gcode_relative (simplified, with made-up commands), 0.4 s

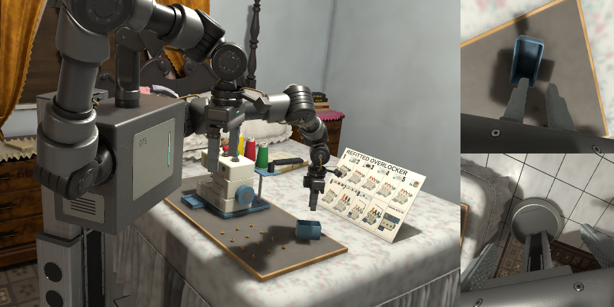R 373 -112 1222, 0 0 -100, 0 -100 0, 110. L 485 609 843, 0 0 -100, 33 -94 0, 24. Base. Camera 682 -980 1529, -31 90 -30, 94 34 7

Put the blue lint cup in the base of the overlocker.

T2 G91 G1 X1.5 Y-0.5 Z-40.0 A0.0 B0.4 C-0.5 S24.3
